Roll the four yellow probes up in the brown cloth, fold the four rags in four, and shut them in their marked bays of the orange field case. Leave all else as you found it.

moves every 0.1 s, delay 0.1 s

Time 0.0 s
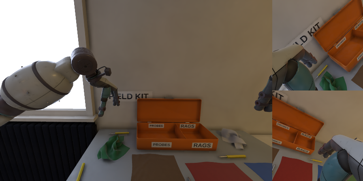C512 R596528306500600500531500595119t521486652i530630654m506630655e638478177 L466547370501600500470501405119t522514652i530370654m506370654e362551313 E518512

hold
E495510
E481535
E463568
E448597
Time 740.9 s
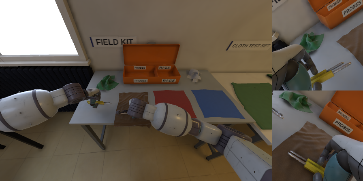C545 R494654347500600499499501600011t524535634i526578635m509556579e605620287 L429643361500600500499500400011t524465633i526422636m509444579e340575259 E500545

R500501500500501499500
R500501500
R500502500
hold
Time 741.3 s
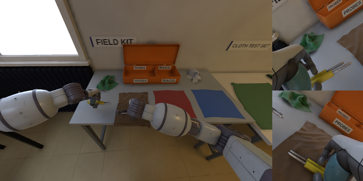C545 R494654347500600500500500600011t524535634i526578635m509556579e604620287 L429643361500600500499500400011t524465633i526422636m509444579e340575259 E500545

R500500500t501505499
hold
R500500500
Rt500505498
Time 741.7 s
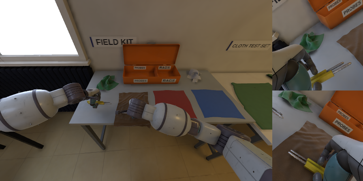C545 R494654347500600500500500600011t525535634i526578635m509556579e604620287 L429643361500600500499500400011t524465633i526422636m509444579e340575259 E500545

hold
hold
Rt500504499i501495498
Rt500501500i500498499
Rt500499500i500501500
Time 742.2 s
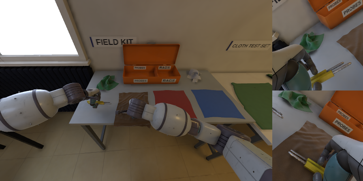C545 R494654347500600500500500600011t525535634i526578636m509556579e604620287 L429643361500600500499500400011t524465633i526422636m509444579e340575259 E500545

hold
hold
hold
Rt500497500i500502500
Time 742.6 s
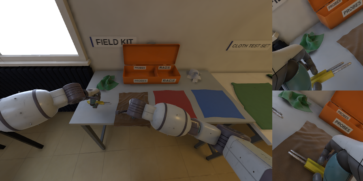C545 R494654347500600499500501600013t525534634i526579636m509556579e604620287 L429643361500600500499500400011t524465633i526422636m509444579e340575259 E500545

hold
Rt500498500
Rt500501500i500502500m500499503
Rt500502500m500499507
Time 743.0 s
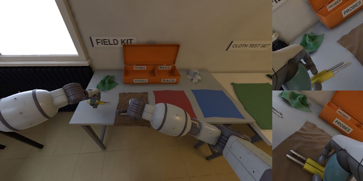C545 R494654347500600499500501600017t524531634i526581636m509556579e604620287 L429643361500600500499500400011t524465633i526422636m509444579e340575259 E500545

Rt500502500m500500507
Rt500500499i500502500m500500508
Rt500499500m500500507
hold
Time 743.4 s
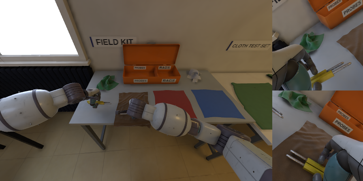C545 R494654347500600499500501600016t524533633i526583636m509555588e604620287 L429643361500600500499500400011t524465633i526422636m509444579e340575259 E500545

Rm500500503
Rt500499500i499502500
Rt500498500
Li501507497
Ri500501499
hold
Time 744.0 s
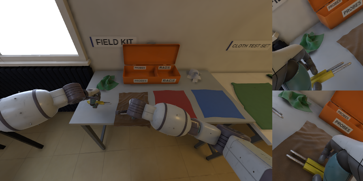C545 R494654347500600499500501600019t524530633i525586635m509554593e604620287 L429643361500600500499500400011t524465633i526422636m509444579e340575259 E500545

hold
Rt500498500i500502500
Rt500496500i500503500 Lt501495498
Rt500497500
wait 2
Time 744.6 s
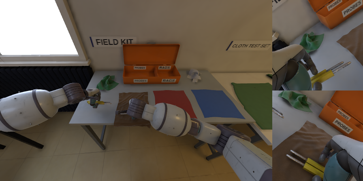C545 R494654347500600499500501600024t524527633i525589635m509554593e604620287 L429643361500600500499500400011t525465633i526422636m509444579e340575259 E500545

hold
R500497499
R500494499
R500490500
R500487500501499500500 Lt499496499
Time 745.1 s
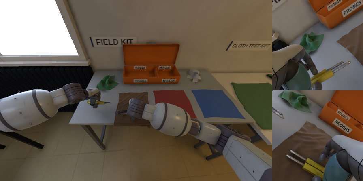C545 R494653347500600500500500600024t524527633i525589635m509554593e604620288 L429643361500600500499500400011t525465633i526422636m509444579e340575259 E500545

R500483500
R500482500
R500482500
R500485500500500501500
